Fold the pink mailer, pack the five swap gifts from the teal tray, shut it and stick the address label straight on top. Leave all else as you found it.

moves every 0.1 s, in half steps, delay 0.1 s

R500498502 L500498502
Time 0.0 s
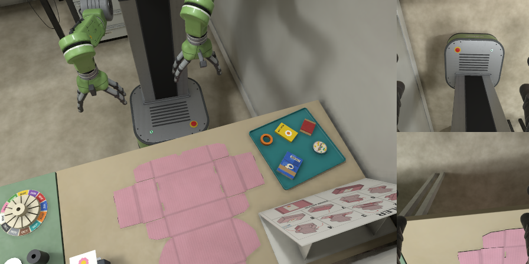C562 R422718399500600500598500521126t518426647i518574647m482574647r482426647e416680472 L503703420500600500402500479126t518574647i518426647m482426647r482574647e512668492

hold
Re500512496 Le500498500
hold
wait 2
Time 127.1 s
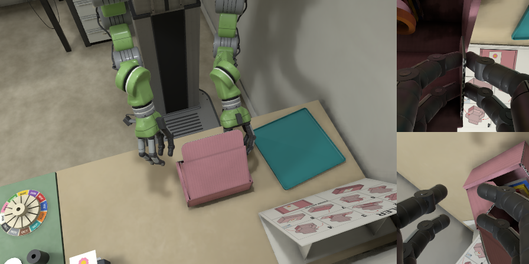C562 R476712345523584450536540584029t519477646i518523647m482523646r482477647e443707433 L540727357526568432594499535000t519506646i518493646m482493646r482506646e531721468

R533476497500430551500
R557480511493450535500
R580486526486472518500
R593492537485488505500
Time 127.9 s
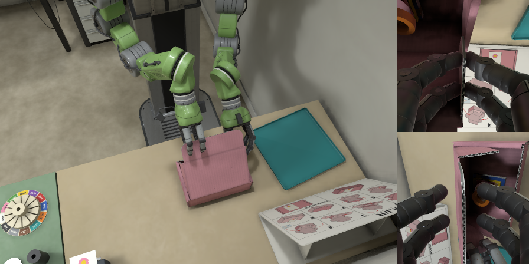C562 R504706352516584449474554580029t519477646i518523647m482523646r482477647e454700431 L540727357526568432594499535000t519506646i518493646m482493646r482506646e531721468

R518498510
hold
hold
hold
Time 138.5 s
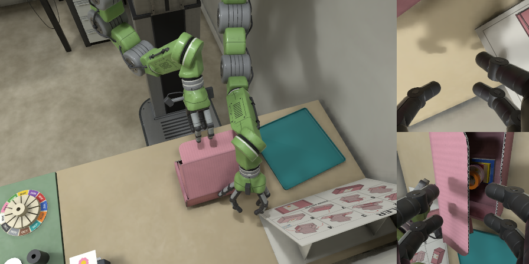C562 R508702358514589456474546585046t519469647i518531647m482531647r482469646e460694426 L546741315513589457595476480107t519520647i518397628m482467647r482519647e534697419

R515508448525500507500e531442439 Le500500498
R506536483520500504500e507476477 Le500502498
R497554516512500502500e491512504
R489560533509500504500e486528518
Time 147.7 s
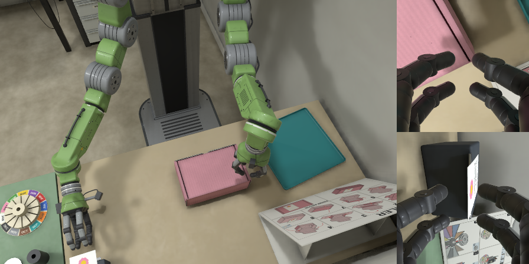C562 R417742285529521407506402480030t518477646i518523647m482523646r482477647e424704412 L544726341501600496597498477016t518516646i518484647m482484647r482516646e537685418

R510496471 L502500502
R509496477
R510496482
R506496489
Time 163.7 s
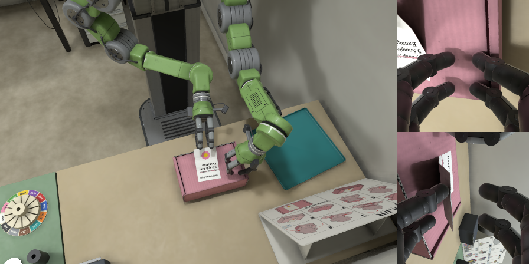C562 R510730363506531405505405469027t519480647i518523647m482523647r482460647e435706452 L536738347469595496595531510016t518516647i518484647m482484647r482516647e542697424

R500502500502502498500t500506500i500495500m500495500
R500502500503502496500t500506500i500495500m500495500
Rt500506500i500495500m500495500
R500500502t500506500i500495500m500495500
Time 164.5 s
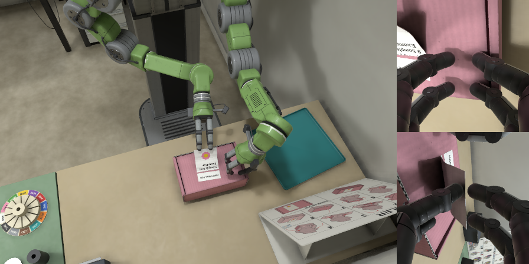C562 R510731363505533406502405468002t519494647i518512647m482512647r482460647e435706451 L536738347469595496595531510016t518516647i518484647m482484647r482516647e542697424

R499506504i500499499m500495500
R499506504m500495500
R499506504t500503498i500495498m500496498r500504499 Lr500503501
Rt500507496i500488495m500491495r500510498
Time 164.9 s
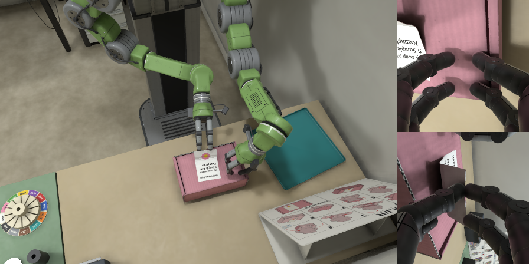C562 R510732363505533406502405468000t519496647i518509646m482507647r482463647e435706451 L536738347469595496595531510016t518516647i518484647m482484647r482516647e542697424

Rt500510494i500482492m500487492r500515497
Rt500510495i500484493m500488494r500514498
hold
Rt499490501i500506501m500517507r500511503
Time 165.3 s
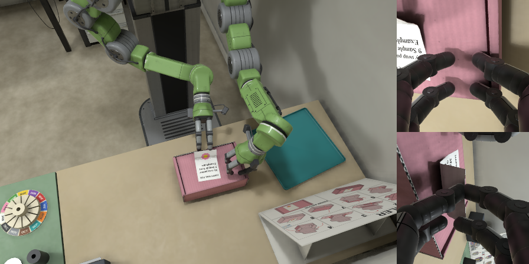C562 R510733363505533406502405467000t519497646i518506646m482495640r482477644e435706451 L536738347469595496595531510016t518516647i518484647m482484647r482516647e542697424

Rt499485500i500512500m500525507r500503502
Rt500484500i500517501m500528506r500496502
Rt500484500i500516501m500520502r500491500
hold
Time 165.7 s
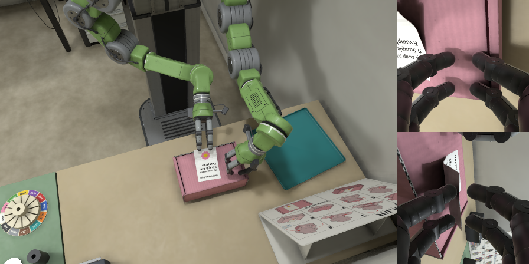C562 R510733363505533406502405467015t518484646i518515646m482514646r482482646e435706451 L536738347469595496595531510016t518516647i518484647m482484647r482516647e542697424

Rm500506500 Lt500501500
hold
hold
Lr500504501
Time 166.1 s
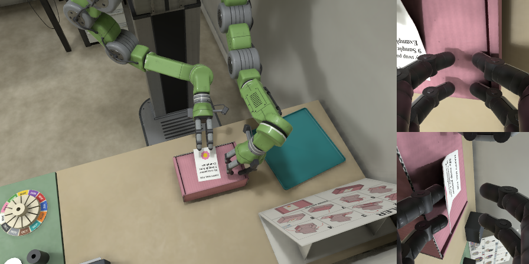C562 R510733363505533406502405467035t518474646i518525647m482526647r482474647e435706451 L536739347469595496595531510016t518516646i518484647m482484647r482516647e542697424

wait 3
Lt500501501
hold
R498498500
R498498500504498501500
R498498498508496500500
R498498498510494500500 Lr500503501
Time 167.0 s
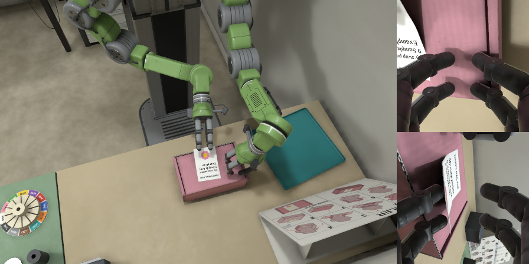C562 R510732363506534406502406467036t518474646i518525647m482526647r482474647e435706451 L536738347469595496595531510016t518516647i518484647m482484647r482516646e542697424

R498498498510494502500
R499496496510496502500
R501498496510496500500
R501498496510494500500
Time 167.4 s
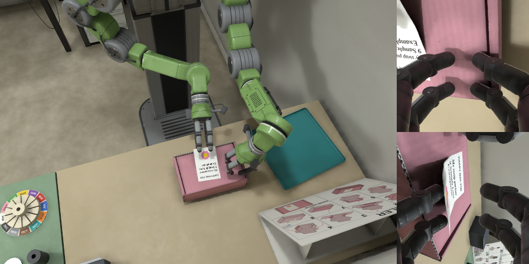C562 R510732362509541409504409460036t518474646i518525647m482526647r482474647e434705452 L536738347469595496595531510016t518516647i518484647m482484647r482516646e542697424

R499498496510494500500
R499498494510496502500
R501498494510496502500
R501500496510494502500
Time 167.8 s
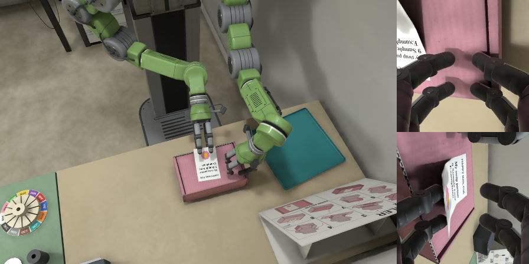C562 R510732361512548413507412452036t518474646i518525647m482526647r482474647e434703452 L536738347469595496595531510016t518516647i518484647m482484647r482516647e542697424

R501498496510494500500
hold
R498500502502500500500 Lr500502501
R498500502
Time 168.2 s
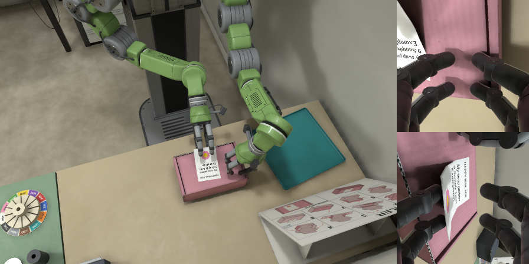C562 R510732360515553416509415448036t518474646i518525647m482526647r482474647e435702452 L536738347469595496595531510016t518516647i518484647m482484647r482516646e542697424

hold
Rt500502500i500496499m500497500r500503500
R500500502t500505500i500494499m500495500r500505500
Rm500495500
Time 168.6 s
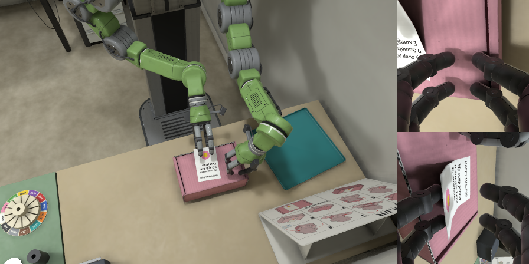C562 R510733360514553416509415448035t518474646i518525647m482526647r482475647e435702452 L536738347469595496595531510016t518516647i518484647m482484647r482516647e542697424

R499502504t500505500i500495500m500495500r500505500
R499504506t500504500i500496500m500495500r500505500
R499504506t500504500i500496500m500495500r500505500
R499504504t500504500i500496500m500495500r500505500
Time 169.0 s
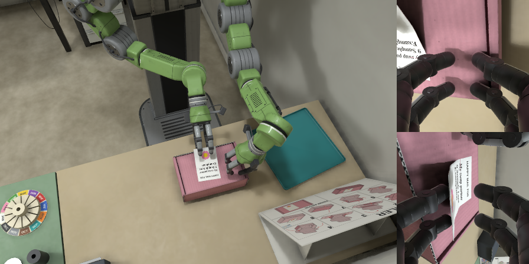C562 R510733360514553416509415448022t518480646i518519646m482520647r482481647e434702452 L536738347469595496595531510016t518516647i518484647m482484647r482516647e542697424

R499504504t500504500i500496500m500495500r500505500 Lt501502500
R499504504t500504500i500496500m500495500r500505500
R499502504t500504500i500496500m500495500r500505500
R499502506t500504500i500496500m500494500r500505500 Lt500501500
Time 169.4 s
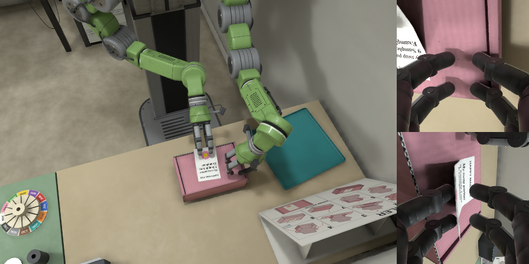C562 R510734361514553416509415448013t518485646i518514646m482514647r482486647e434702452 L536738347469595496595531510016t519516646i518484647m482484647r482516647e542697424

R499504506t500504500i500496500m500494500r500505500
R499504504t500504500i500496500m500494500r500505500
R501502504t500504500i500495500m500495500r500505500
R501502504t500504500i500495500r500504500 Lt499501501r500502502
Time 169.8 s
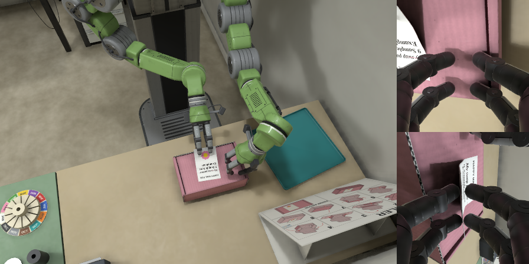C562 R510735362514553416509415448003t518490646i518510646m482508647r482492647e434702453 L536738347469595496595531510016t519516646i518484647m482484647r482516647e542697424

Rt500504500i500496500m500499499
R500500502t500503499i500495498m500492497r500507497
Rt500506496i500490494m500486493r500512493 L499504504502500500500r500502501
Rt500508495i500486492m500482491r500516491 Lt499500500
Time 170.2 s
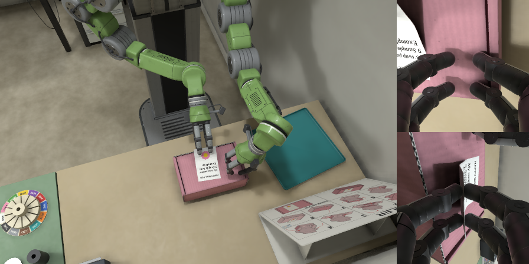C562 R510735362514553416509415448000t518493647i518507647m482507648r482493648e433702453 L536738347469595496595531510016t518517647i518484647m482484647r482516647e542697424

Lt500499500
R500496500i500488494m500484492
R501486494504500501500r500515493 Lt501500500
R501474486510500502500
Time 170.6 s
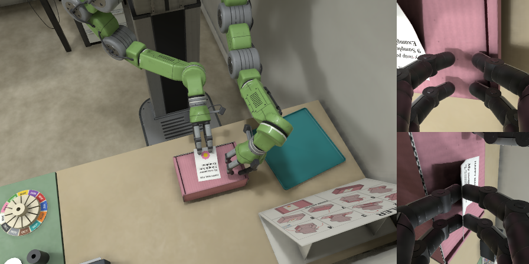C562 R510735362514553417509415447000t518494646i518505645m482505647r482494646e434702452 L536738347469595496595531510015t518516647i518484647m482484647r482515647e542697424

R501470484512500502500m500485493
R501470484512500502500e521496486 Lr500503500
R502474488510500502500e519498487 Lr500504500
R502474490506500501500e516496489
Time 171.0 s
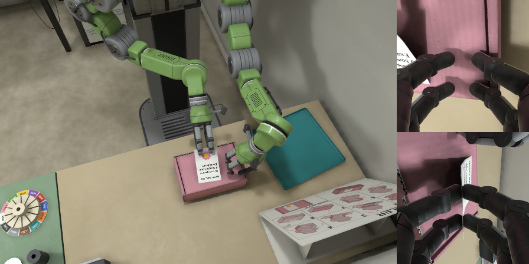C562 R510730359514559421510420441000t518494646i518505645m482505647r482494646e437701451 L536738347469595496595531510016t519516647i518484647m482484647r482515647e542697424

R500478492506500501500e514496491
R500478492e514502491 Le500500498
R501478494504500501500e512504490 Lr500503501e500498498
R501478494e512500490
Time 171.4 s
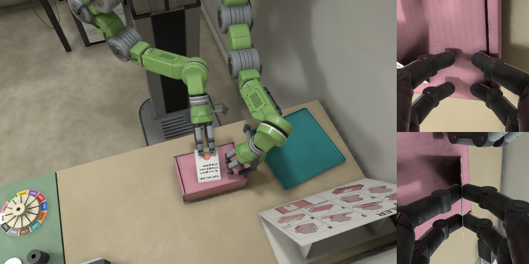C562 R510725357513563423511422438000t518494646i518505645m482505647r482494646e440700449 L536739347469595496595531510015t519516646i518484647m482484647r482516646e542697424

R501478494500500500500e507500493
R501478496496500499500 Lr500503502
R501478496 Lt499501500
R500480498496500499500
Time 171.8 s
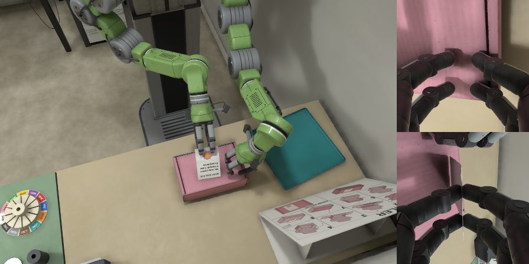C562 R511720355513563423511422438000t518494646i518505645m482505647r482494646e442700447 L536739347469595496595531510015t519516646i518484647m482484647r482516646e542697424

R500486500 Lt500501500
hold
Lt501500500
R498500500
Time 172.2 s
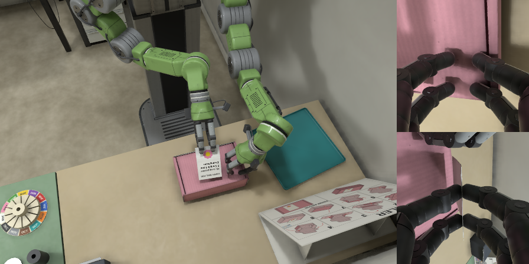C562 R511718355514562422511421439000t518494646i518505645m482505647r482494646e442700447 L536738347469595496595531510016t518516646i518484647m482484647r482516647e542697424

R500502502498500500500 L498500502
R501514506484496497500 L498486500500502500500
R500526510471490494500 L496468497500504498500
R502534513467486491500 L486460491500510492500r500499500
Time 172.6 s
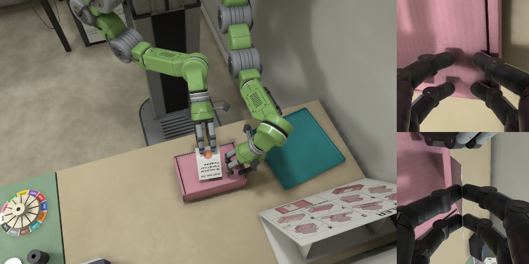C562 R511719355515558420511419443000t518494646i518505645m482505647r482494646e440701448 L536738347469595496595531510016t519516646i518484647m482484647r482518648e542696423

R502538511467488491500 L472460486497516485500r500498499
R503540507475492495500 L463468482496522481500
R504540503484494497500 L458474475496524479500r500498499
R502534500 L451492472497528475500
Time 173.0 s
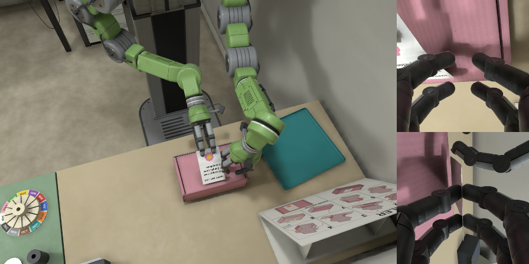C562 R512727356524539411510408462000t518494646i518505645m482505647r482494646e432708454 L531730344478598498598522499016t519516646i518484647m482484647r482517647e538690419

R500528502 L447510471495530473500
R497516504 L451524478493526474500
L462530488494520480500
Rt500508496i500489495 L478534500496512489500
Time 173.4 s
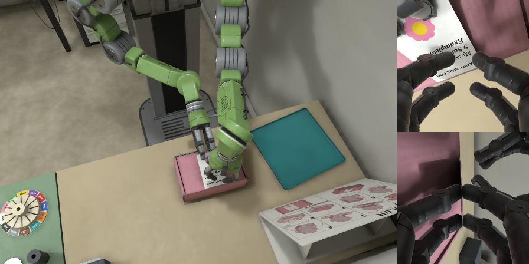C562 R512732356525536410510407465000t518494646i518505645m482505647r482494646e431710454 L521731338496600498598503478016t519516646i518484647m482484647r482516647e528686414

L492534509
L498530510
L501522506
L499516506
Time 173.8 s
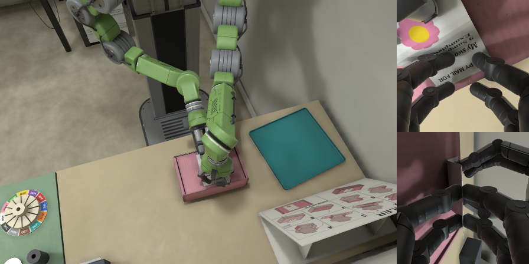C562 R512732356525536410510407465000t518494645i518506646m482505647r482494646e431710454 L518738338501600496596498473015t519516646i518485646m482484647r482516647e525690416

L499512504
L501514504
Li500497501
Lt499499501
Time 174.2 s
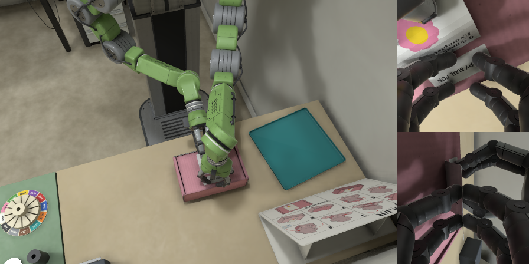C562 R512732356525536410510407465000t518494645i518505646m482505647r482494646e431710454 L518739338501600496596498473015t519516646i518486646m482484646r482516647e525690416

hold
Li500497501
Li500497501
hold
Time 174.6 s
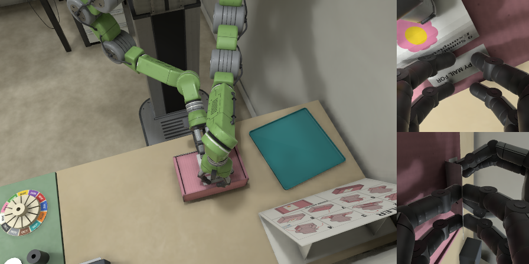C562 R512732356525536410510407465000t518494645i518506646m482505647r482494646e431710454 L518739338501600496596498473014t519515647i518485646m482484646r482516647e525690416

R502500500
Lt499501501m500501501
hold
Li500497502
Lt499501500i500496502
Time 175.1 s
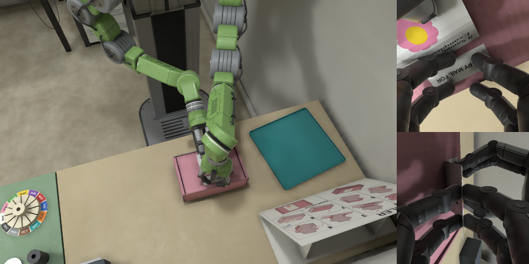C562 R512732356525536410510407465000t518494645i518506646m482505647r482494646e431710454 L518739338501600496596498473014t518515647i518485646m482484647r482516647e525690416

Rt500504499i500495498m500492497r500508497
R500502502t501500500i500499500m500499500r500501500
R499502504t500499500i500501500m500501500r500499500 Lt500501500
R499502506t500498500i500502500m500502500r500498500 Li500495502
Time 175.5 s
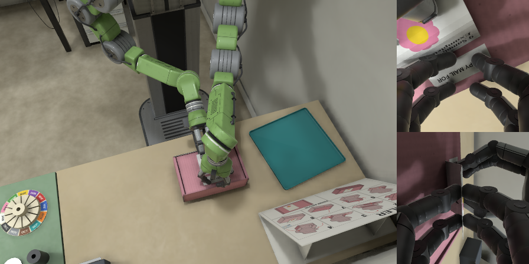C562 R512733357525536410509407465000t519493646i518506646m482506647r482493647e431710454 L518739338501600496596498473014t518516646i518485646m482485647r482516647e525690416

Rt500498500i500503500m500502500r500498500 Li500494502
R501502504t500497500i500503500m500503500r500497500 Lm500499501
Rt500490500i500509500m500511499r500490499 L501514504t500501501m500498500
R499500504t500482500i500514500m500515499r500482499
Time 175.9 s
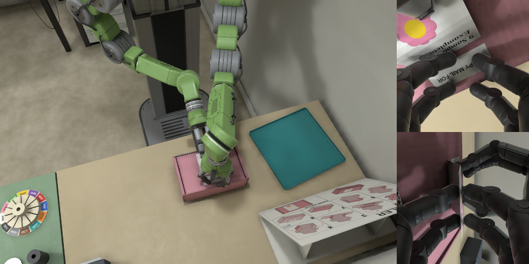C562 R512733357525536410510407465003t518490646i518509646m482508647r482490647e431710455 L518739338501600496596498473014t518516646i518486646m482485647r482516647e525690416

R499500504t500480500i500513501m500514500r500481499 Li500493502
R500502502t500484500i500509501r500485499
R502502502t500490500r500490499
R499504504t500495500i500498500m500498500r500494500 Li500493502m500499501
